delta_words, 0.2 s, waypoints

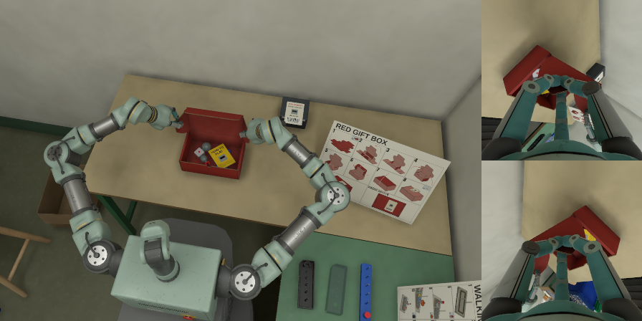R 36 1205 783, -31 80 51, -21 47 -86, 0, tips 0 -5 146, 6 4 146, -9 6 146. L -238 1205 831, 47 80 38, 10 -47 88, 0, tips 0 4 146, 6 -5 146, -9 -6 146. Base. Camera 2163, 0 88 48, 100 0 0

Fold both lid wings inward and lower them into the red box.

R left 12 down 2 near 2 tipnear 3 cw 9 tipleft 2 open 9t500515491i481489486m520488486 L right 10 down 2 near 6 tipnear 4 ccw 9 tipright 1 open 11t500484490i482512486m520513486 B500500500
